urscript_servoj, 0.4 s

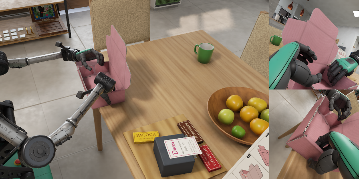R joints 44 35 -37 95 70 -70 -58, 544 -112 782, 25 -2 -97, 8 100 0, 22, tips 15 32 123, 20 68 125, 4 69 125, -12 65 122, -27 66 110. L joints 21 13 -5 80 116 -56 -39, 552 73 847, 1 -99 -16, -84 8 -53, 37, tips 14 -20 124, 21 -72 125, 4 -72 125, -13 -73 121, -29 -74 109. Torso joints 198. Base. Camera 254 -929 1591, 35 67 -65, 90 -43 3
servoj([0.7762, 0.6188, -0.6438, 1.6629, 1.2166, -1.2144, -1.0184]) # right
rq_move(197) # right
set_thumb([0.015, 0.032, 0.123]) # right
set_index([0.020, 0.068, 0.125]) # right
set_middle([0.004, 0.069, 0.125]) # right
set_ring([-0.012, 0.065, 0.122]) # right
set_little([-0.027, 0.066, 0.110]) # right
servoj([0.3654, 0.2197, -0.0818, 1.4039, 2.0321, -0.9859, -0.6847]) # left
rq_move(156) # left
set_thumb([0.014, -0.020, 0.124]) # left
set_index([0.021, -0.072, 0.125]) # left
set_middle([0.004, -0.072, 0.125]) # left
set_ring([-0.013, -0.073, 0.121]) # left
set_little([-0.029, -0.074, 0.109]) # left
set_torso([0.198])
set_base([0.000, 0.000, 0.0000])

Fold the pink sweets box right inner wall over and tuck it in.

servoj([0.7588, 0.6306, -0.6144, 1.6409, 1.2769, -1.2063, -1.0781]) # right
rq_move(255) # right
set_thumb([0.018, 0.059, 0.112]) # right
set_index([0.020, 0.048, 0.119]) # right
set_middle([0.004, 0.060, 0.122]) # right
set_ring([-0.012, 0.062, 0.121]) # right
set_little([-0.027, 0.064, 0.110]) # right
servoj([0.3635, 0.2099, -0.0784, 1.3818, 2.0395, -0.9925, -0.6935]) # left
rq_move(143) # left
set_thumb([0.011, -0.015, 0.124]) # left
set_ring([-0.013, -0.072, 0.121]) # left
set_little([-0.032, -0.073, 0.109]) # left
set_base([0.000, 0.000, -0.0002])
